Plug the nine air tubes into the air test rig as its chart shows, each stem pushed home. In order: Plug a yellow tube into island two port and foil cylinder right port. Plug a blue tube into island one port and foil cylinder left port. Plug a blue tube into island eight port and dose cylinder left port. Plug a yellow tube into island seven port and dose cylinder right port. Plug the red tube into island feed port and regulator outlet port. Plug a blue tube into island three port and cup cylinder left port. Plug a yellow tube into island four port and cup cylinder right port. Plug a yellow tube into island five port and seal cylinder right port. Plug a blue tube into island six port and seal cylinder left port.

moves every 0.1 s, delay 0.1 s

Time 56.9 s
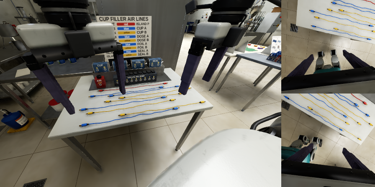C539 R549550316500600500583500556128e615514297 L473550297500600500583500556128e421505248 E466539

hold
B500500496
B500500486
B500500472
R501500500 B500500459
L501500500 B500500448
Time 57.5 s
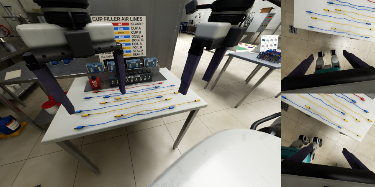C539 R549550316500600500583500556128e615514297 L473550297500600500583500556128e421505248 E466539

R501500500 L501500500 B500500439
B500500432
L501500500 B500500429
B500500429
R500500499 B500500431
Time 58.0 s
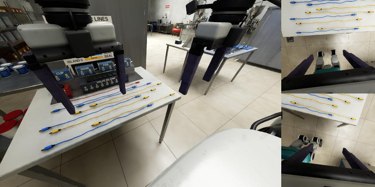C539 R550550316500600500583500556128e615514297 L474550297500600500583500556128e421505248 E466539

B500500436
B500500444
B500500454
B500500466
L499500500 B500500479
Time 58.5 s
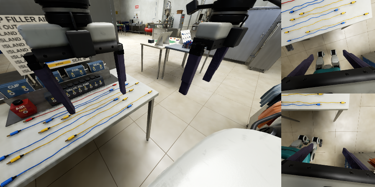C539 R550550316500600500583500556128e615515297 L474550297500600500583500556128e421505248 E466539

R499500501 B501500493
B508500504
B521500511
L498501502 B534500516
B545501521
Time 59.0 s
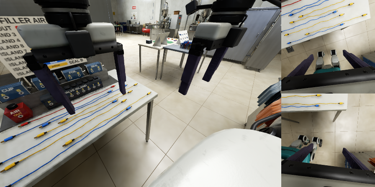C539 R549550316500600500583500556128e615514297 L473550297500600500583500556128e421505248 E466539

R498500501 B553501524
L499500500 B559502527
B560502528
B558501527
B553501525
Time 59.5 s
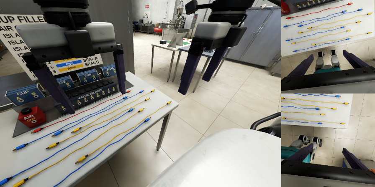C539 R549550316500600500583500556128e615514297 L473550297500600500583500556128e421505248 E466539

B545501522
B535501517
B522500511
B509500504
hold
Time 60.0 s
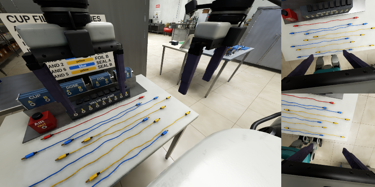C539 R549550316500600499583500556128e615513296 L473550297500600500583500556128e422505248 E466539

hold
R500500500
hold
hold
hold
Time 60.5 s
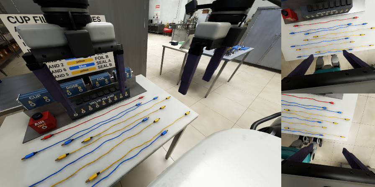C539 R549550316500600500583500556128e615514297 L473550297500600500583500556128e421505248 E466539

hold
R500496500e500496500 L500496500e500496500
R500488500e500488500 L500488500e500488500
R500481500e500481500 L500481500e500481500
R500476500e499477499 L500476500e501478500
R500475500e499476499 L500475500e502478500
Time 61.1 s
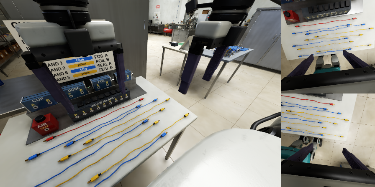C539 R549549316500600500583500556128e615513297 L473549297500600500583500556128e422505248 E466539

R500477500e499478499 L500477500e501479500
R500481500e500480500 L500481500e500480500
R500483500e501482501 L500483500e499481500
R500488500e501487502 L500488500e497484501
hold
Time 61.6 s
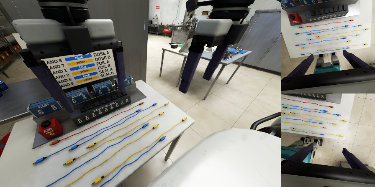C539 R549550316500600500583500556128e615514297 L473550297500600500583500556128e421505248 E466539

hold
hold
hold
hold
hold
R500500501500501500500
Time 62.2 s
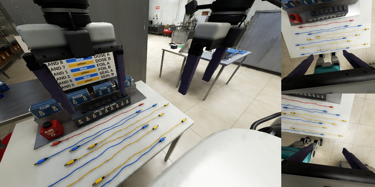C539 R549550316500600500583500556128e615514297 L473550297500600500583500556128e421505248 E466539

R501501502500502501500
R501502504500504501500
R502503506500505501500e503503498
R502504507499507502500e504504497
R503505509499509503500e505508498
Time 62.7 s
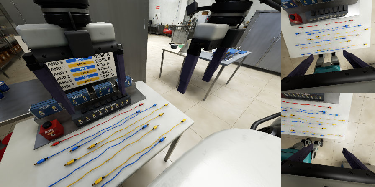C539 R550551318498600500587502550128e616516297 L473550297500600500583500556128e421505248 E466539

R504507511499510503500e505509498
R504509512499512503500e505510498
R504510513499513503500e505511499
R504512515498514504500e505513500
R504514516498515504500e504515501
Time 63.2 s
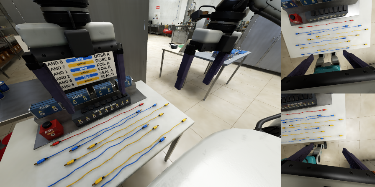C539 R552556325491600498595509529128e619522296 L473550297500600500583500556128e421505248 E466539

R504517517497516503500e503516502
R503518517497516503500e502514502
R502520517497516502500
R501522518497516502500e501519505
R500524518497516502500e499520507
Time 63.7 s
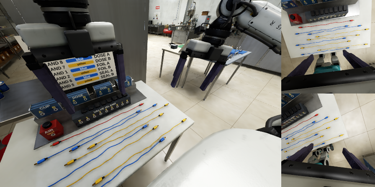C539 R554567335484599495599516497128e620532298 L473550297500600500583500556128e421505248 E466539

R499526518496516501500e498517507
R497527517496515500500e497515509
R495528516497514499500e494515511
R493528516497514498500e493514511
R492529516497514497500e491514512
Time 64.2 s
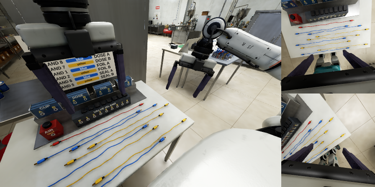C539 R552581344482598493593515468128e617541303 L473550297500600500583500556128e421505248 E466539

R492528516498513496500e490510513 Le500498500
R492527515499512495500e490508513
R491526516500512495500e488506514
R492526515501511494500e488504514
R493523515502510493500e488501514
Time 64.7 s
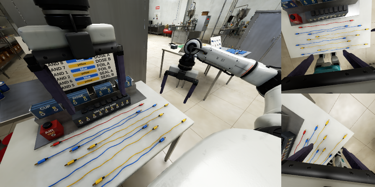C539 R547598353488599493584506446128e611547311 L473551297500600500583500556128e421505248 E466539

R495520515503509493500e488499513
R497518516504508492500e488498512
R499516515504508492500e488496512
R499513516505508492500e488495511
R501510517506507492500e489494510
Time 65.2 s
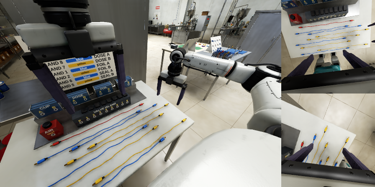C539 R545607361503600500573498432128e603544318 L473550297500600500583500556128e421505248 E466539

R503508516506506493500e490492508 Le500499500
R505505516507506493500e490492506
R506503516507505493500e491492505
R506502515506505494500e492492505
R506500514506504495500e493492504
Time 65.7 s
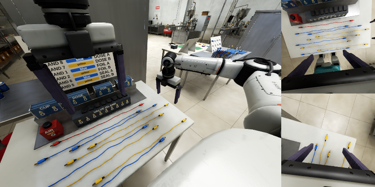C539 R547610371517598511565497424128e597540322 L473550297500600500583500556128e421505248 E466539

R506499513506503495500e493492504
R506498511505503495500e496494502
R505498509504503496500e496496502
R504499507504502497500e497494501
R503499505
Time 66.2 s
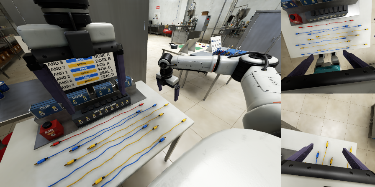C539 R550610377527595518559499419128e594536323 L473550297500600500583500556128e421505248 E466539

R502499503501501499500
hold
R500500500
hold
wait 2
R500500500500500500460 L496509501500495501460e497497497
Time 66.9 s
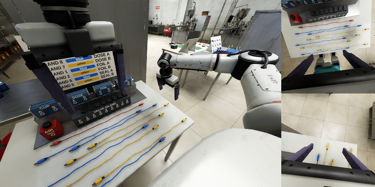C539 R551609378528594520558500419128e594536323 L473550297500600500583500556128e421505248 E466539

R500500500500500500460 L492518501500490502460e495495494
R500500500500500500460 L489523502501486503460e494499496
R500500500500500500460 L486526503501484504500e493504498
R500500500500500500460 L486529502501483505460
R500500500500500500460 L486529502501483504460
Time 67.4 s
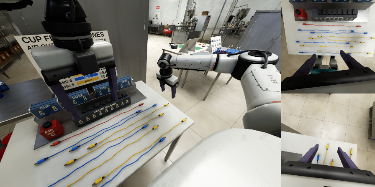C539 R551609378528594520558500419065e594536323 L468562298494600500568504574088e418505246 E466539

R500500500500500501469 L486529502501483504460
L486529502501483504462
L487528503501483504500
R500501500 L487528502501483504500
R500502500 L487527502501483504500
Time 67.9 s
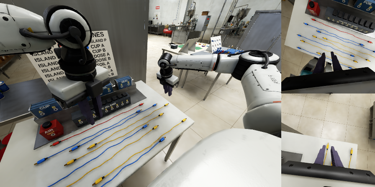C539 R551609378527594520558500419024e594536323 L460578300487599499539506592024e416510248 E466539

R500503500 L487526502501484504500
R500503500 L488526501501484504500
R500504500 L488526501501483504500
R500506500 L487528502501483504500
R500507500 L486529502501483504500
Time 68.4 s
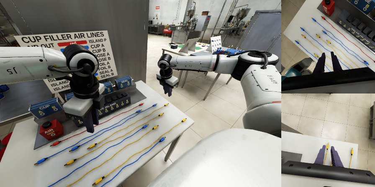C539 R551611378527594520558500419024e594536323 L453593300480598495506507600024e416515250 E466539

R500509500501500500500 L486531502501483504500
R500511500 L486532502501483504500
R500514500 L486531501501483504500
R500515500 L486530502501483504500
R500515500 L487529502501484505500
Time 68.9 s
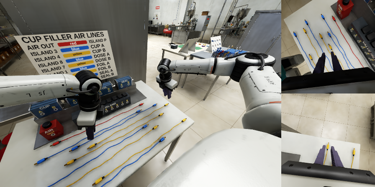C539 R551618378527594520558501419024e594538324 L445610301475596488473505596024e417524254 E466539

R500516500 L487528501501484505500
R500515500 L488526501501485504500
R500513500 L490523501501486503500
R500510500 L493517501501490502500
R500507500 L495511501501494502500
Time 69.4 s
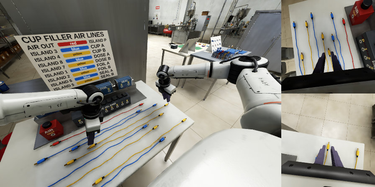C539 R551626378527594520558501419024e593540325 L439625302472594481446501584024e419532257 E466539

L497505500501497501500
R500501500 L499502500500499500500
hold
hold
hold
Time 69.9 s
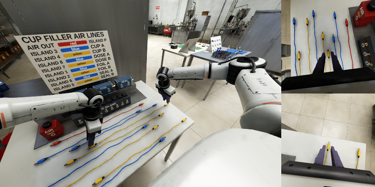C539 R551627378527594520558501419024e592541325 L438627302472594480443500582024e419533257 E466539

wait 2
E509503
E532513
E563525
E587534
E593536
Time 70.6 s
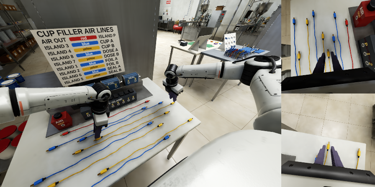C542 R575625368530594516544501410024e607539309 L451625312469594485457500590024e425532271 E476543

E577530
E547518
hold
hold
hold
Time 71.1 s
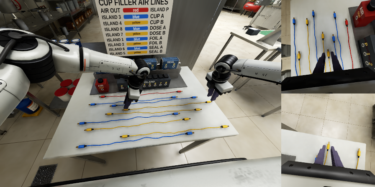C550 R616623339534594505513501401024e628537273 L480623325466594496488500599024e443529294 E494550

hold
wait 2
R501509500500501500500 L501509500500501500500
R502518499499502500500 L501519500500502500500
R502521499499502500500 L501521500
R501518500 L501518500500501500500
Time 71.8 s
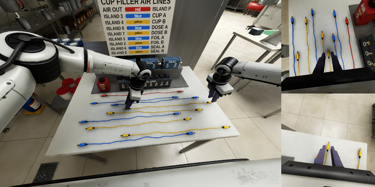C550 R617628338534594503511500401024e627538274 L481628325466594496490500599024e444533295 E495550

R501515500501501500500 L501515500
R500512500 L500513499
R500507500500500500500
L500502500
hold
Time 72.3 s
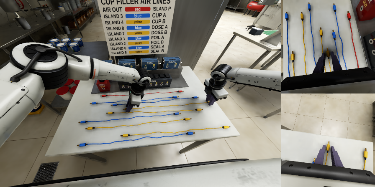C550 R617634338534594504510500400024e626540275 L481634325466594496490500600024e446536295 E495550

R499500500500500500476 L500502500500500500475
hold
hold
hold
hold
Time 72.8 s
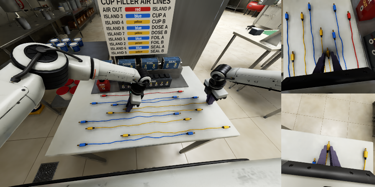C550 R617634338534594504510500400013e626540275 L481634325466594496490500600013e446536295 E495550

hold
hold
hold
R498489502500496500500 L501489502500503500500
R494478504500492500500 L502478504500508500500
R485473506500488500500 L503473505500512500500
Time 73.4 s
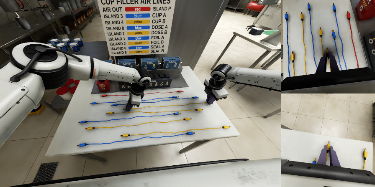C550 R616631339534594505514500401013e627539274 L482631325466594498494500600012e445533295 E495550

R478474508500485500500e498488502 L503474505500515500500
R475476509500485500500 L503475504500515500500
R476479508499487500500 L502478503500513500500
R482484506499490500500 L502484503500510500500
R488489504500493500500 L501490502500507500500
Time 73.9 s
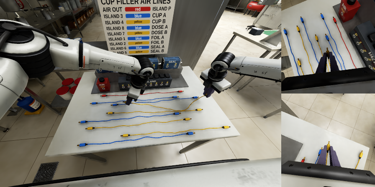C550 R605618343531594513539500408013e625534276 L483618328467594507520500598012e443525294 E495550

R494495502 L501495501
L501498500
hold
L500500500
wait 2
R501500499
hold
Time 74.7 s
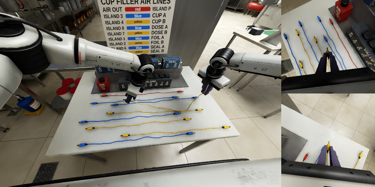C550 R602616344531594515543500410013e625533276 L483616328467594509524500597012e442524294 E495550

hold
hold
R489490504500495500500 L500490501500505500500
R478479507500489500500 L501479503500511500500
R470471509500486500500 L501471503500514500500
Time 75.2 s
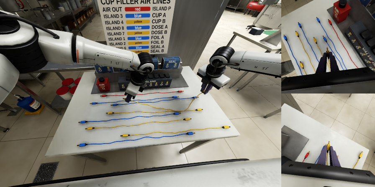C550 R598611345529594517550500413013e624532276 L484611329468594511532499595012e441521293 E495550

R465468511500484500500 L501468504499516500500
R460469513500483500500 L502471505499517500500
R458474514499483500500 L503478506500517501500
R457481514500482500500 L504486506500517501500
R458486514500482500500e481489516 L504493506500517500500
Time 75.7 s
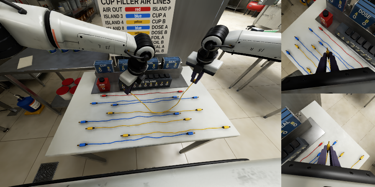C550 R576596352523594526575500434013e616526285 L485597332473594521561500579012e437513291 E495550

R457491514500483500500 L505498506500517500500
R454495514500483501500 L505502506500517500500
R452498514500482501500 L506506506500517500500
R452500515500482500500 L506509506500517499500
R453500515501482500500 L505511507500518499500e494503500
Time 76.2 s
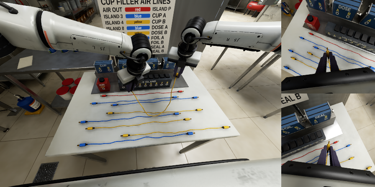C550 R550594360513594531593499463013e602524295 L488599335481594528584500555012e433514291 E495550

R456502516501482501500 L505513510500518500500
R462505520501483501500 L506518514500517500500
R467508524500483501500 L506525519501517500500
R476512527500484500500 L505533524501516499500
R485514528501485500500 L504537527500514499500
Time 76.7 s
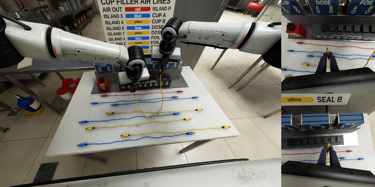C550 R530597372502594533600500496013e587527302 L491612344492594533597500524012e432522293 E495550

R491514525501488501500 L503534526500512500500
R495512521501491501500 L503528523501510500500
R497511518501495500500 L501520518
R498510514 L499513513
R499506507 L499506507
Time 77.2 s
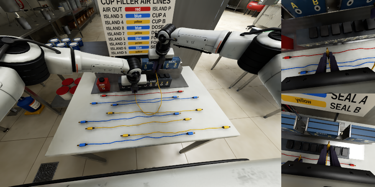C550 R527604383496594533599500510013e580533305 L492625355496594534599500511012e436534295 E495550

L500502502
hold
hold
R500500501
hold
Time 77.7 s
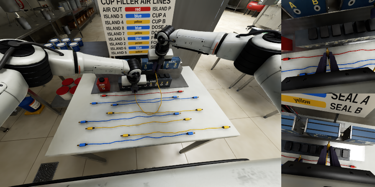C550 R527604384496594534599500510013e579534305 L492626356496594534599500511012e436534295 E495550

hold
hold
R500500503 L500499504
R500500507 L500499508500501500500
R499500510 L500500510
R499500511 L499500511500500500500
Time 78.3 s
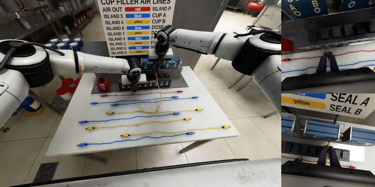C550 R527604386496594534599500510013e577534306 L491626358497594534599500510012e437535295 E495550

R498500512 L499500511
R499500513501500500500 L499500512
R499500513 L498500513
R499500513 L498500514
R499501512
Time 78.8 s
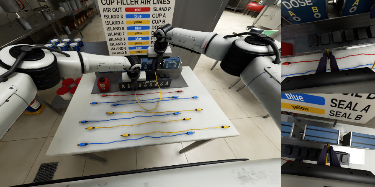C549 R526604391496595532599500510013e570536308 L491626363496595532599500510012e440538296 E495550

R500500508
R500500504 L500500504
R501500499 L500500499
R501500498 L500500498
hold
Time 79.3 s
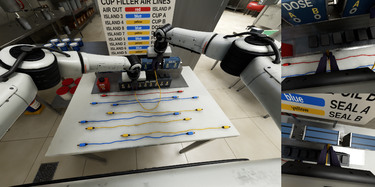C550 R526604390496594534599500510013e573535306 L491626362497594534599500510012e439536295 E495550

hold
R500500499500500500515 L500499499500500500515
R500500499500500500511 L500499499500500500511
hold
hold
R501498499 L499498499
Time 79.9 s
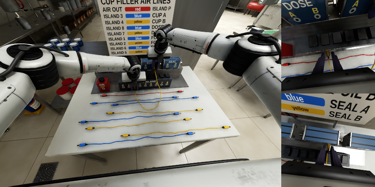C550 R526604390496594534599500511028e573535306 L491626362497594534599500510027e438536295 E495550

R503488494 L498487494
R505478488500501500500 L497475489500499500500
R512484485500507500500 L495477488500493500500
R520497484499513500500e518488495 L492486490499486500500
R526506484499516500500e520491494 L490493491499483500500
